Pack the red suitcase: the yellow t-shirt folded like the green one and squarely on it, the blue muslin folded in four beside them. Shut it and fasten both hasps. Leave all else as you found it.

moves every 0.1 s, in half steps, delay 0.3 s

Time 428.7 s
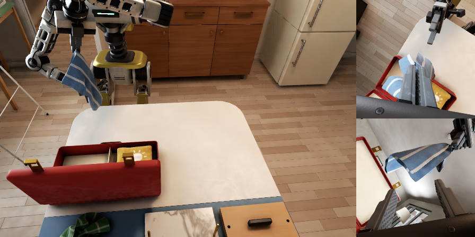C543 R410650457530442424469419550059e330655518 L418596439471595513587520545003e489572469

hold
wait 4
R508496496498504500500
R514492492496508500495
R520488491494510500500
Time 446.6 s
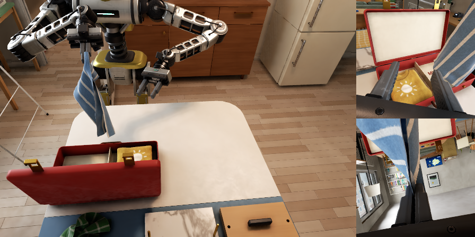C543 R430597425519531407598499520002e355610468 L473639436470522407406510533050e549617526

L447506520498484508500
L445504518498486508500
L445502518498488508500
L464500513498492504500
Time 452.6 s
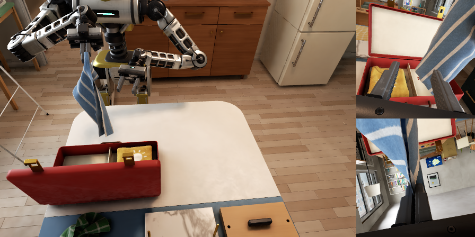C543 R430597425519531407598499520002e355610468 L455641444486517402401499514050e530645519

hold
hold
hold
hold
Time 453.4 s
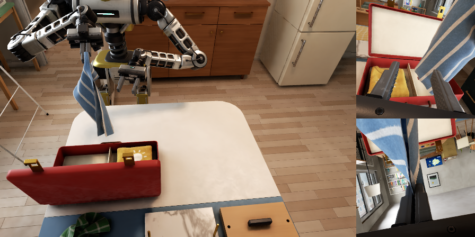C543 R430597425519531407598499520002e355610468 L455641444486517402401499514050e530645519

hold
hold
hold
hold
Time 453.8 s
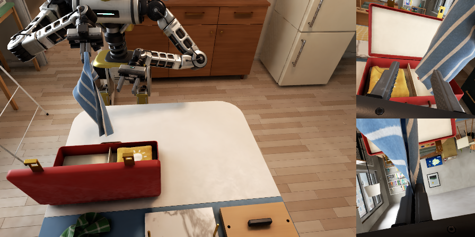C543 R430597425519531407598499520002e355610468 L455641444486517402401499514050e530645519

hold
hold
hold
hold
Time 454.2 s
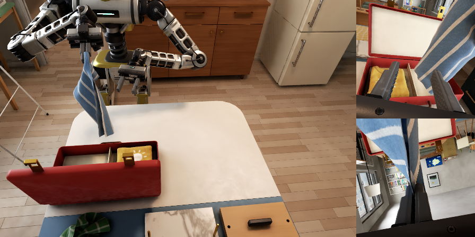C543 R430597425519531407598499520002e355610468 L455641444486517402401499514050e530645519

hold
hold
hold
hold
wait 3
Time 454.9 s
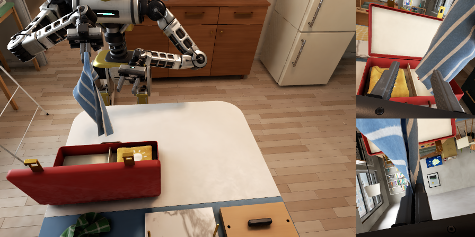C543 R430597425519531407598499520002e355610468 L455641444486517402401499514050e530645519

hold
L500500500500502500500
L498498502500506502500
L494494506502512506500
L490492510502516508500
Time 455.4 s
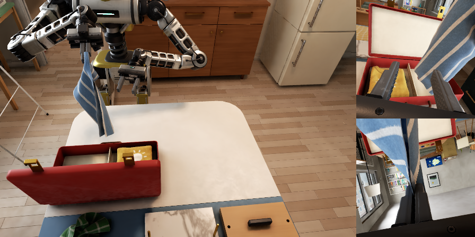C543 R430597425519531407598499520002e355610468 L455641444485517403401499515050e530645519

L488488510502518508500e526470501
L486488508504520508500
L484486507504522508500
L482484505504524510500
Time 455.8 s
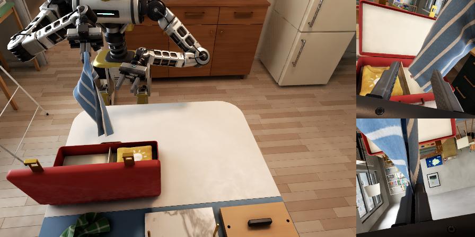C543 R430597425519531407598499520002e355610468 L453639446474517405403494525050e535641520

L482482505504524510500
L480480505504524510500
L478476505504524512500
L478476503504524512500
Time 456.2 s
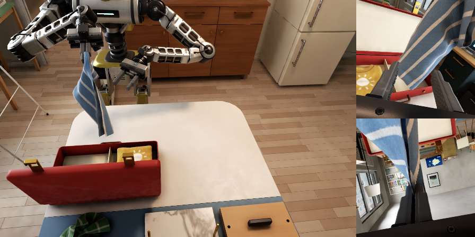C543 R430597425519531407598499520002e355610468 L449636447457518412410487541050e540633520

L476478501504524510500
L476476499504524510500
L474474499504522510500
L474474499504520508500
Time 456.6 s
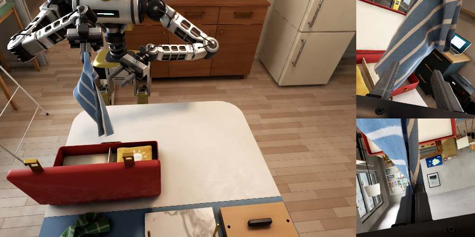C543 R430597425519531407598499520002e355610468 L443630448438515423422477558050e543628519

L476476499502520508500
L478478497502518506500
L482482497502514506500
L488488500502508504500
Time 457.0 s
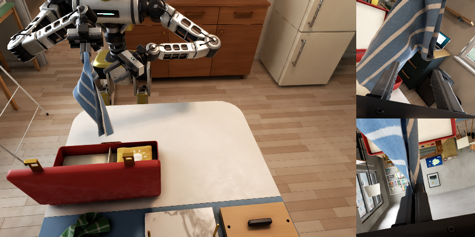C543 R430597425519531407598499520002e355610468 L438625448427513432432471568050e544623515

hold
hold
hold
L492500496500500500497
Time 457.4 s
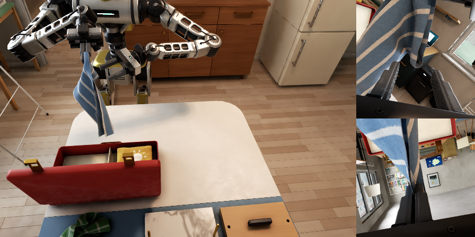C543 R430597425519531407598499520002e355610468 L436623447423511438438469572050e544621512

L484498491500500500496
L478498489
L476500487498500500495
L474500485
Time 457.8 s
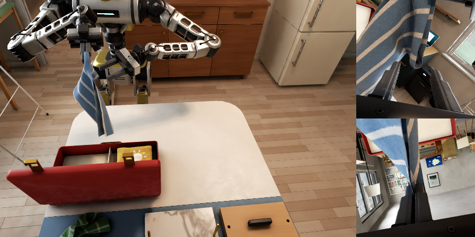C543 R430597425519531407598499520002e355610468 L433622446423511438438468572046e542622510

L477500483500498500495
L480502485
L484502487
L490502492
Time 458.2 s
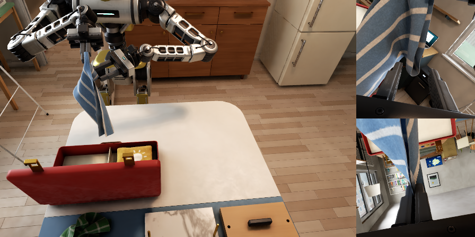C543 R430597425519531407598499520002e355610468 L429622443423511437437469571036e538625504

hold
hold
L500500502500500500486
hold
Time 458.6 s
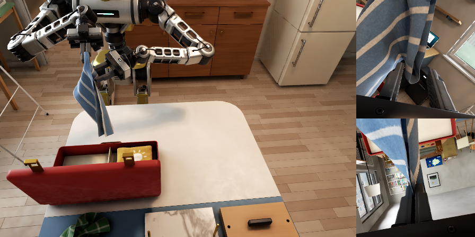C543 R430597425519531407598499520002e355610468 L426623441423511437437469571036e535627502

hold
hold
L500500500500500500488
hold
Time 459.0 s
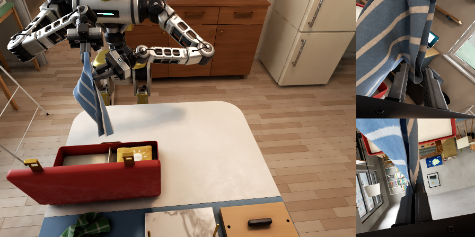C543 R430597425519531407598499520002e355610468 L426623442423511437437469571022e535627502

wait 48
L500500500500500500495
L500500500500500500495
L500500500500500500495
hold
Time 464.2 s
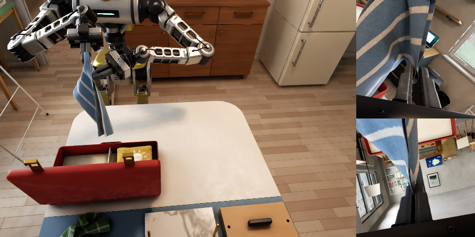C543 R430597425519531407598499520002e355610468 L426623442423511437437469571010e535627502

hold
hold
hold
hold
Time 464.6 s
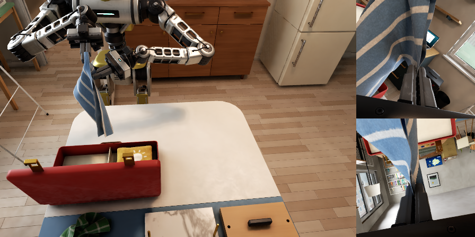C543 R430597425519531407598499520002e355610468 L426623442423511437437469571002e535627502

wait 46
R494500498502504496500 L502500500500502492500
R488500498506508490500 L504500500498504486500e511460484
R484502497508512486500 L504500498499504484500
R482502499508512486500 L504500498499504484500
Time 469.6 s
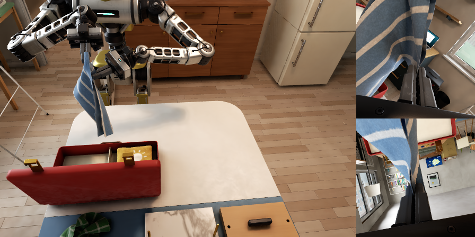C543 R430597425518531407598498519002e355610468 L426623442423513437437470572002e536625501

R482500499510514486500 L504498498499504482500
R482500497511514484500 L504498500497504480500
R480504497511514482500 L504498500497506478500
R478504499513516482500 L504498498497506478500
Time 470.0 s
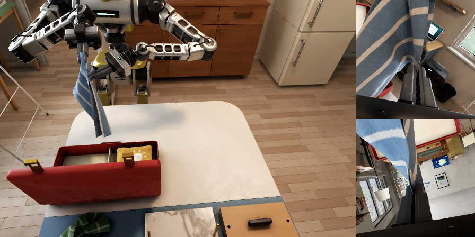C543 R427598425514536408599489511002e356612468 L427623441423520439436478574002e537616498

R478504499513516482500 L504498496497506478500
R478504499513518482500 L506498496499506476500
R476506499513518480500 L504496496499506476500
R478506501513518478500 L502494498497506474500
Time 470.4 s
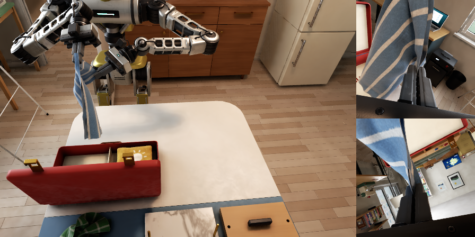C543 R422598424509543410596473497002e357614468 L428622441425532442437492577002e538607495

R478506501515518478500 L502494496497506474500e491454484
R476506501515518478500 L504494494497506474500
R476510501515520478500e498506502 L504494494497506472500
R476510501515520478500e482486497 L502494496497506472500
